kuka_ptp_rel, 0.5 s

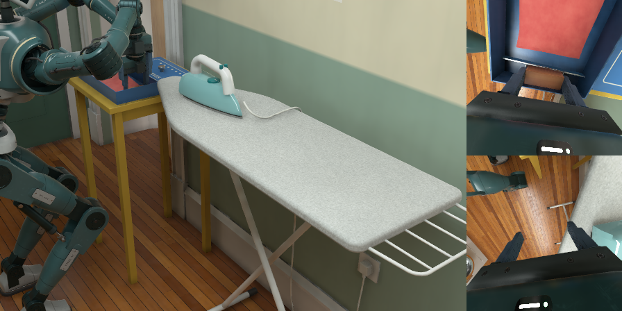R joints 147 72 -119 125 -63 102 -39, 316 -302 170, 0 0 -100, 100 0 0, 88. L joints 118 -14 -118 75 -53 73 -14, 405 -110 39, -1 10 -100, 100 1 -1, 69. Torso joints 247. Base. Camera -471 -1943 809, 52 72 -46, 81 -58 0

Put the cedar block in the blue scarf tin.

L: PTP_REL {A1 -0.01, A2 -0.04, A3 -0.06, A4 0.09, A5 -0.07, A6 -0.10, A7 0.12}
L: GRIP(85.8)
